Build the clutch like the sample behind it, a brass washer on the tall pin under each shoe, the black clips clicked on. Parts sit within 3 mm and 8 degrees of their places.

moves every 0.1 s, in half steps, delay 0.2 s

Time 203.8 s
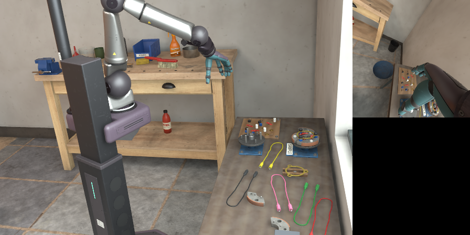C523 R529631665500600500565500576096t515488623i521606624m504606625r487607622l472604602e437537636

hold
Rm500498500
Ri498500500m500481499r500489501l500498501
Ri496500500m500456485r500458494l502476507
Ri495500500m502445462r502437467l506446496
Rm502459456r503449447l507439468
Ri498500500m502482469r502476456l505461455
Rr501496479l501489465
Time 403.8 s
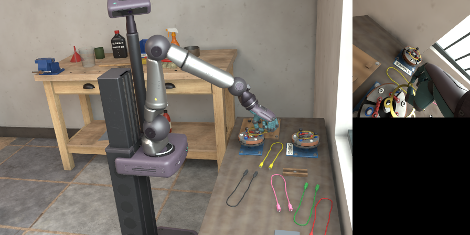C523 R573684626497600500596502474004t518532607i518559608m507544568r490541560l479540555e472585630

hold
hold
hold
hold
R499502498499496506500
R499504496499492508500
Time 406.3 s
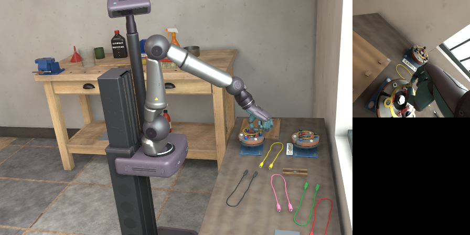C523 R570686631493600497597507477004t518532607i518559608m507544568r490541560l479540555e472585631

R499506498
R497508500500500497500
R497510500
hold
R497504500499500498500t500503498i501495497m500501499r500501498l500500499
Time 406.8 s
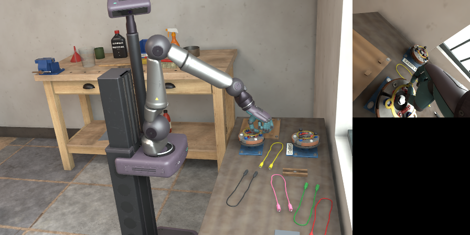C523 R570688630493600497597506477004t517533606i518559608m507544567r490541560l479540555e473585631

hold
hold
hold
hold
Rt500502499i501495498m500499501r500500501
R499496498
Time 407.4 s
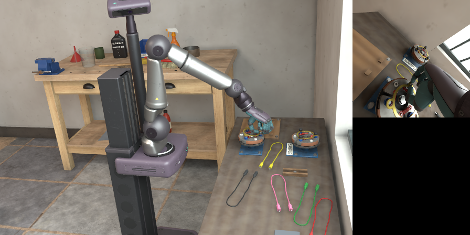C523 R570689630494600497597505477004t517533606i518560608m507545566r490542559l478540554e473585631

R499492498
R499486498
R499482498
R497484500
hold
hold
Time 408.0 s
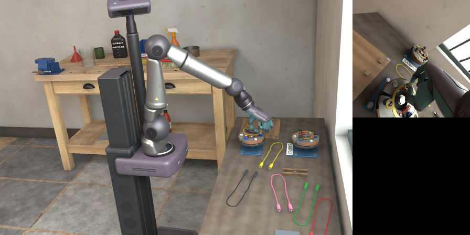C523 R570687630494600496597505477004t518533607i518559608m507544567r490542559l478540554e472585631

hold
hold
R498498501499506488500
R497498502498512480500
R498498504498510480500
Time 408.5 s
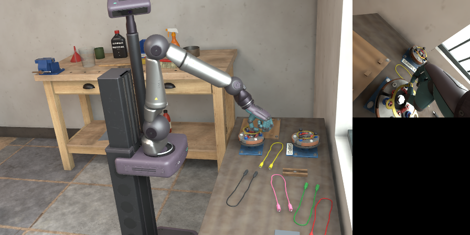C523 R570686630494600496597505477004t518533607i518559608m507544567r490542559l478540554e471585631

R497498502
hold
hold
hold
hold
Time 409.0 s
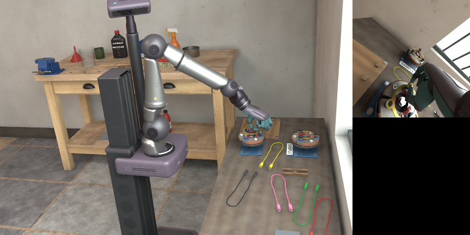C523 R570686631504600495596495472004t518533607i518559608m507544567r490542559l478540554e469585633

R497500500
R496502498497500500500
hold
hold
R498502497
hold
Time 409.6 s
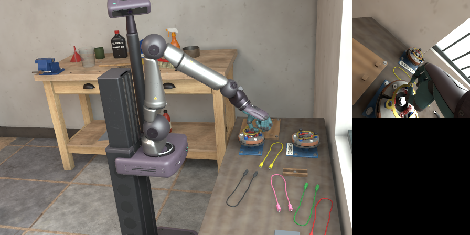C523 R570686631504600494596495472004t518533607i518559608m507544567r490542559l478540554e469585633

R499504498
R499506498
R499510498
R497510500500500497500
R497508500
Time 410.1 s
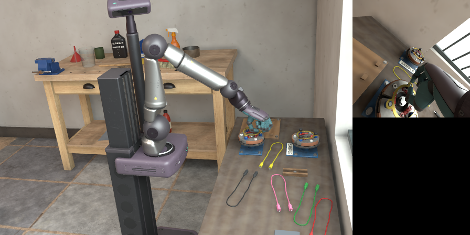C523 R570687630504600494596495472004t518533607i518559608m507544567r490542559l478540554e469585633

hold
R499500498499500498500
hold
hold
hold
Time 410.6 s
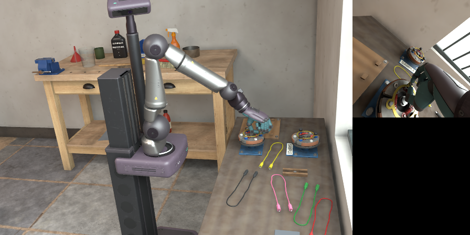C523 R570688630505600494596493472004t517533607i518559608m507544567r490542559l478540554e470585633

Rt500501499i501496498
R497496500i500499499
R497486500t500499500i500501500
R498476504
R495470523t500496500i500503500
R491470550503500500500t500496500i499506500m500500502r500499502l500500501
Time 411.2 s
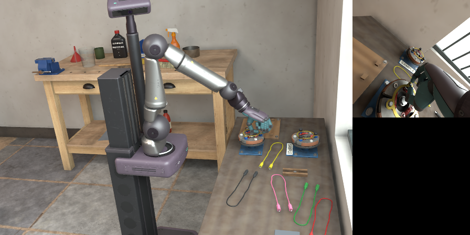C523 R570688630505600494596493472004t518533606i518560608m507544567r490542559l478540554e470585633

R485476582504500502500m500500504r500498503l500498503
R481484609m500500505r500498503l501498503
R479492623503498505500m500500504r500499503l501499503
R479498630503498505500m499500503
R478508631505498504500r500500502l500500502
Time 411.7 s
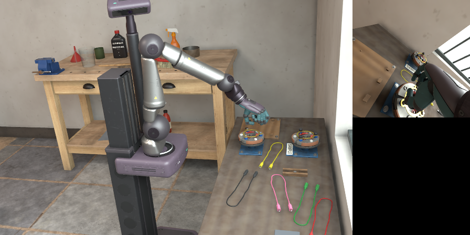C523 R568683644504600495596494472011t518528606i517566608m507543572r491540563l479539556e466584634

R478520628505500504500r500500502
R479544615505500504500m500500501e570508505
R483564600505500504500l500501501e585514509
R488576570
R491576543504498502500
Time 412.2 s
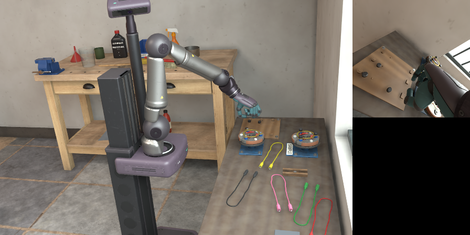C523 R564687669501600498596498473012t518528606i517566608m506543574r491540566l479539559e473585635

R492554520
R495530506
hold
hold
hold
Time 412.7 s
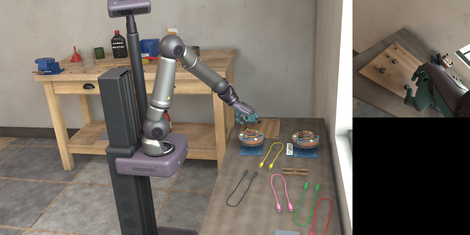C523 R562698677500600500596500473012t518528606i517566608m506543574r491540566l479539559e485588638

hold
R499512498
R499526496
R498532497
R498528497t500505500i501494500
R496518498
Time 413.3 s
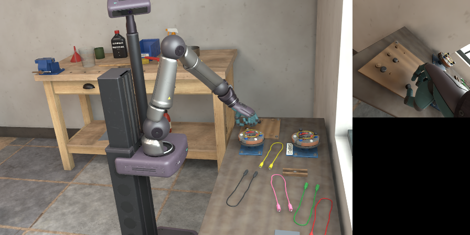C523 R562701676500600500596500473012t518528606i517566608m506543574r491540566l479539559e487588638

R499510498i501494499
R499504498t500502500i501494499
Ri500494500
Rt500498499i500498499
Rt500502498i500498498m500500498r499501498l500500498
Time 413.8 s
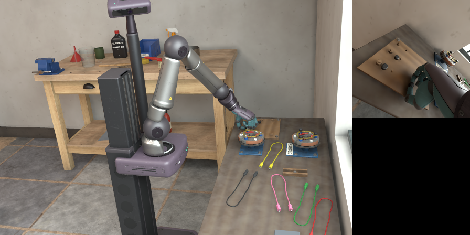C523 R562704676500600500596500473004t518532607i519559608m506543574r491540566l479539559e490589639

Rt501505497i501496497m500500497r500500497
Rm500500497l501500497
Rt501506498i501494498m500500497r500500497
R497488500t500505498m500500497r500500497l501501498
R497474500i501493497m500500497r500500497l500500498
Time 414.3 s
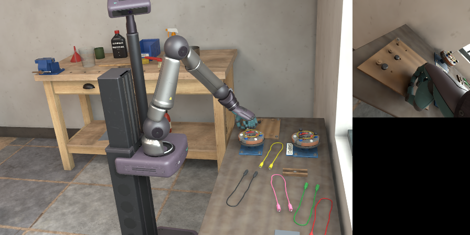C523 R562704676500600500596500473003t518533606i518558608m506543571r490540563l479539557e490589639

R498450497m500500497r500500497l500500498
R497430490
R495410472m500500497r500501497l500501498
R491400450
R487412419m500500497l500501498
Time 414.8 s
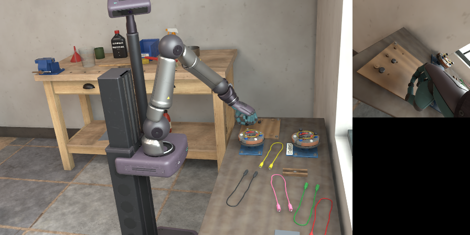C523 R562697675500600500596500473002t518533606i518558608m506543567r491540559l479540554e485587637

R482434395
R479464377m500501498r499501499
R479486373
R483506387
R486516407m500501500r500502499l500501499
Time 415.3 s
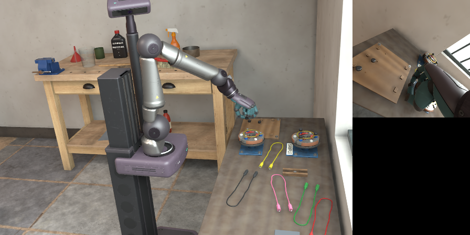C523 R560683658500600500596500473003t518533606i518558608m506544563r490541557l478541552e464584635

R490516441
hold
hold
R498500494
hold
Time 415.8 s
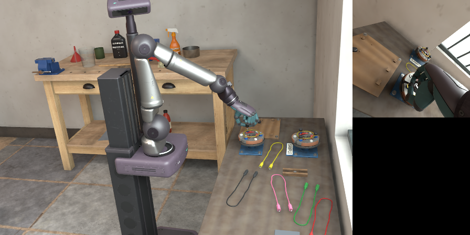C523 R558685644500600500596500473003t518533606i518558608m506545563r490543556l478542551e458584636

hold
R499502498
R499504498
R500506497
R501508494
R501508494
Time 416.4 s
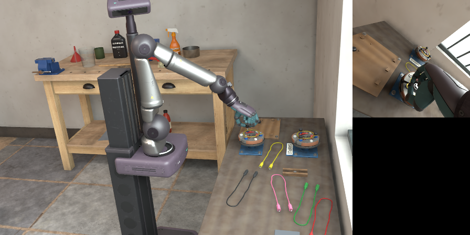C523 R558686643500600500596500473003t518533606i518558608m506545563r490543556l478542551e458584636

R500508497t500504498i501495497
Rt500501499i500498499
R497504500t500499500i500501500
Rt500496500i499503500
Rt500495500i500504500
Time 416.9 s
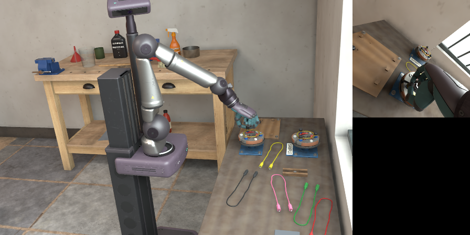C523 R558687643500600500596500473003t518533606i518558608m506545563r490543556l478542551e460584635

hold
Rt500499500i500504500m500499504r500499502l500499501
Rt500501500m500498507r500498506l501498505
Rm500498508r500499504l500498504
R499498498m500500506r500497504l501498504
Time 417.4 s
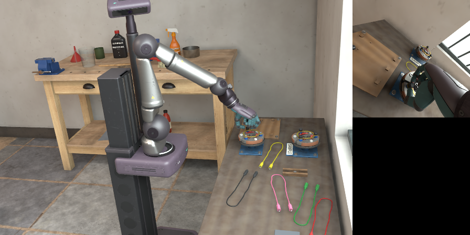C523 R558687643500600500596500473011t518528606i518563608m506545564r490543556l478542551e460584635

R499488498m500500504r500498504l501498503
R502478503500498500500t500499500l501499503
R511470526500492500500m500500502
R525470556501486502500r500500502l500500501
R539476590500476500500l500500501
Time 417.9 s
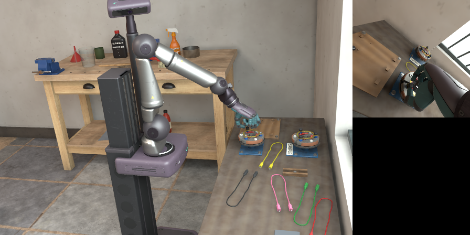C523 R558687643500600500596500473010t518529606i518565608m506543573r490539563l479538557e459584636

R551484613500470500500r500501501
R557492629500466500500r500501501l500501501
R560498634500464500500
R560508636500464500500
R559520635502464499500
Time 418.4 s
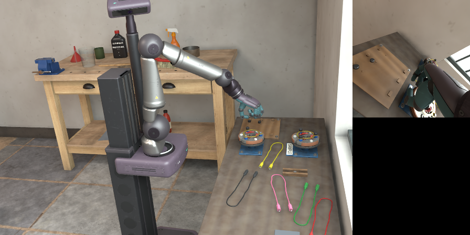C523 R566682660500600500599500489011t518528606i518565608m506543574r490540565l479539559e467584634

R555542626502464499500
R549564610502464499500
R535580581502468499500e603538518
R521582551502474499500
R509560526
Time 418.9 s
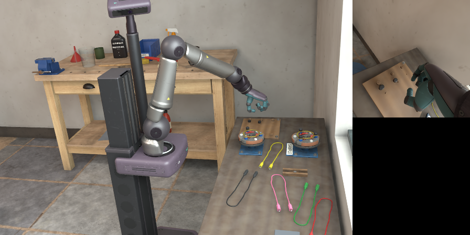C523 R578687686499600499599501514011t518528606i518565608m506543574r490540566l478539559e489589636

hold
hold
R497502500500498500500
hold
hold
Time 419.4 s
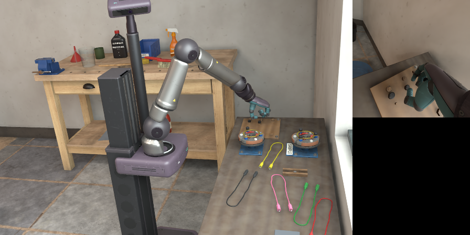C523 R581698693500600500597500525011t518528606i518565608m506543574r490540566l478539559e500593639

hold
R496514498
R497526495502500499500
R497532495
R498528497t500505500i500495500
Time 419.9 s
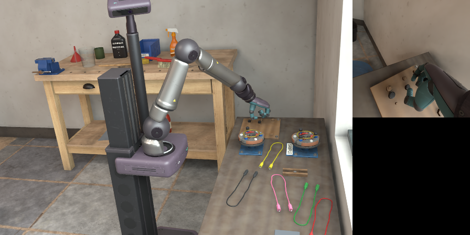C523 R581699693500600500597500525011t518528606i518565608m506543574r490540566l478539559e500593639

R496518498
R497510500i500495500
Rt500502500i501495500
Rt500498500i500499499
Rt500499499i500498498m500500499r500500499
